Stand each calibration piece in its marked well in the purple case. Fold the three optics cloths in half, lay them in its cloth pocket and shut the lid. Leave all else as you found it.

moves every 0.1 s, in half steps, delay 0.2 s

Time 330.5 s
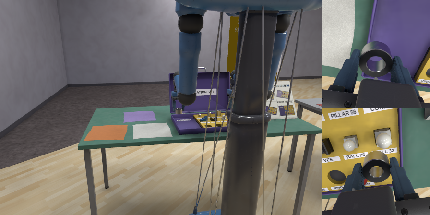C517 R628619641499600500599501516044e638573563 L530618626500600500599500515052e532573547

B501480500
B501484500
B501489500
B500494500
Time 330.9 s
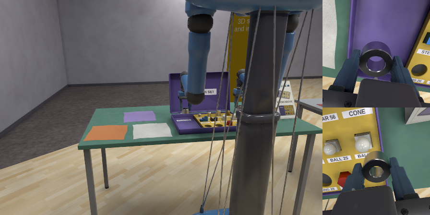C517 R638618643499600500599501515044e649573565 L540618628500600500599500515052e543573549

hold
hold
hold
hold
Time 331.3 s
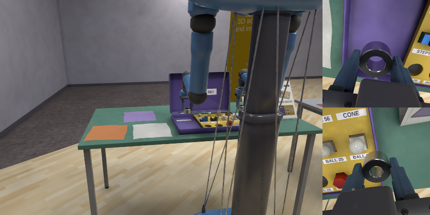C517 R640619644499600500599501515044e652573565 L542618629500600500599500515052e547573550

hold
hold
L523500494
L545504490
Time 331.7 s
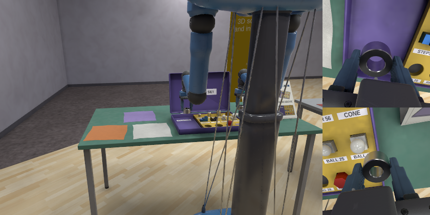C517 R640618644499600500599501515044e652573565 L542618628500600500599500515052e546573550

L564508486
L576510483
L580510482
L583510482
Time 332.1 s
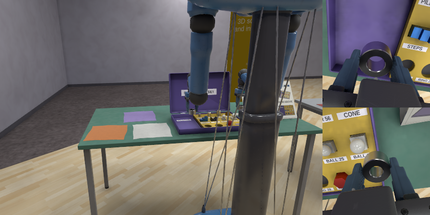C517 R640618643499600500599501515044e652573565 L553620626500600500599500515052e548574548

L583510485
L582510484499502498500
L582510484
L582510484
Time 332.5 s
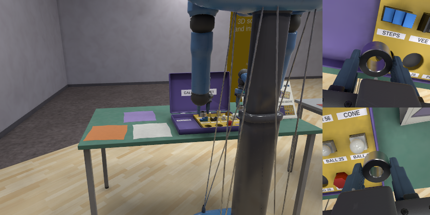C517 R640618644499600500599501515044e652573565 L571623623499600500599501514052e550574546

L577508484
L570508484
L556506489
L541504493
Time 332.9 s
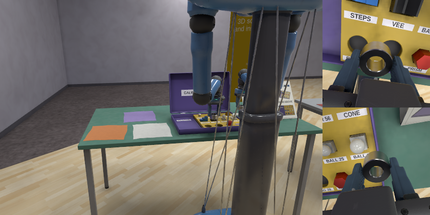C517 R640618644499600500599501515044e652573565 L589626619500600500599500514052e553574547

L521500495
hold
hold
hold
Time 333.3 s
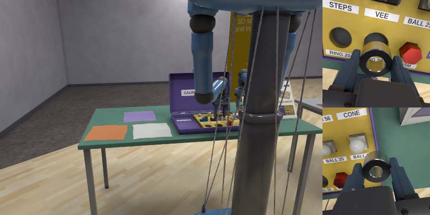C517 R640618644499600500599501515044e652573565 L596627617500600500599500514052e555573549

hold
hold
L500514500501502502500
L499532498
L499536498
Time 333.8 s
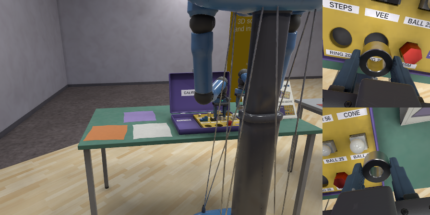C517 R640618644499600500599501515044e652573565 L596627617500600500599500514052e555573549

L499532498
L499518498
hold
hold
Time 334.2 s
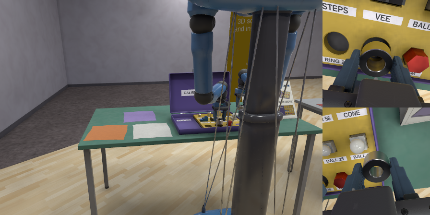C517 R640618644499600500599501515044e652573565 L596635617499600500599501513052e555573549

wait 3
L500498497
hold
hold
L500496500
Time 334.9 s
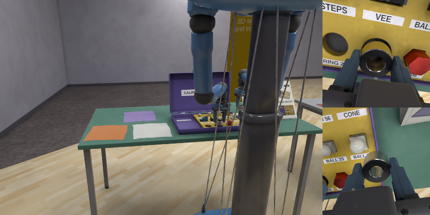C517 R640618644499600500599501515044e652573565 L596636617499600500599501513052e555573549

hold
L500498500
L500502500
L500506500
L499506498
L499506498502500499500
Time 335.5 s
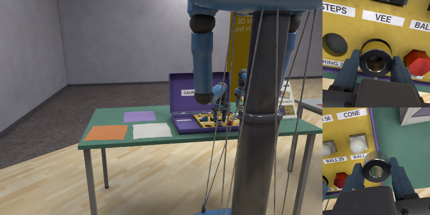C517 R640618644499600500599501515044e652573565 L596637617499600500599501513052e555573549

L499506498
L502506499
L502506499
L500504500
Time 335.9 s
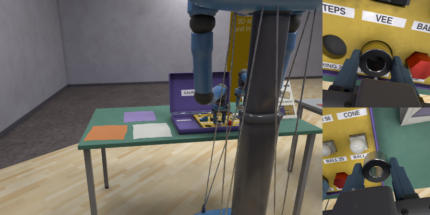C517 R640618644499600500599501515044e652573565 L596639617500600501599500513052e555573548

L499506498
L500506500
L500506500
L500504500
